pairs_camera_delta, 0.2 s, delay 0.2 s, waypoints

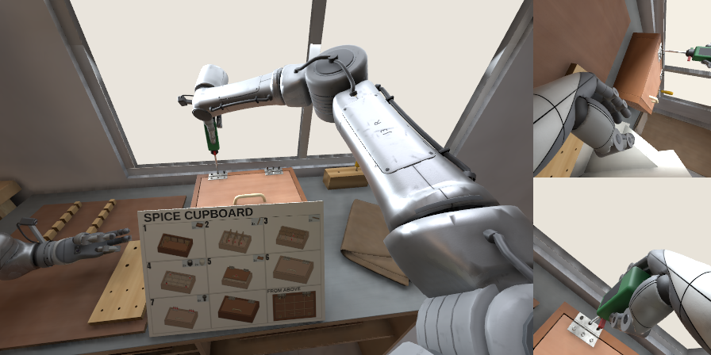R -199 -146 767, -4 82 58, -25 -57 79, 36, tips 15 27 133, 26 79 135, 7 79 135, -11 46 60. L -403 158 568, 94 -23 -23, -28 -19 -94, 24, tips 15 -30 134, 26 -70 135, 6 -70 136, -11 -44 71. Base. Head -26 35. Camera 593, 0 -82 -58

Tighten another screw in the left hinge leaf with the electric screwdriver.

R: position x=+1 y=+6 z=+4 rotation rx=+0.2 ry=+0.1 rz=-0.1 grip=-14 thumb thumb_x=+7 thumb_y=+30 thumb_z=-11 index index_x=-1 index_y=-16 index_z=-3 middle middle_x=+0 middle_y=-14 middle_z=-4 ring ring_x=+0 ring_y=-1 ring_z=+1 | L: position x=+0 y=+0 z=+1 rotation rx=+0.0 ry=+0.2 rz=+0.1 grip=+1 thumb thumb_x=+0 thumb_y=+0 thumb_z=+0 middle middle_x=+0 middle_y=-1 middle_z=-1 ring ring_x=+0 ring_y=+0 ring_z=-1 | base forward=+0 left=+0 turn_left=+0.0
